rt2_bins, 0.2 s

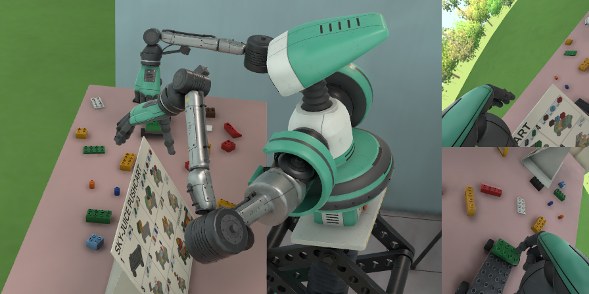R 641 -221 88, 10 -23 -97, -35 90 -25, 53, tips 15 1 124, 15 93 126, 6 44 74, -10 40 66, -21 39 59. L 416 269 322, 0 0 -100, -100 0 0, 96, tips 15 12 123, 21 -106 124, 4 -106 125, -12 -107 122, -28 -104 102. Base. Camera -177 1485 1251, 27 -78 -57, -92 -37 8

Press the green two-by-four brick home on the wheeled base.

0 128 128 128 128 128 128 113 128 128 128 128 128 128 128 128 128 128 128 128 128 128 128 128 128 128 128 128 128 0 128 128 128 128 128 128 128 128 128 128 128 128 128 128 128 128 128 128
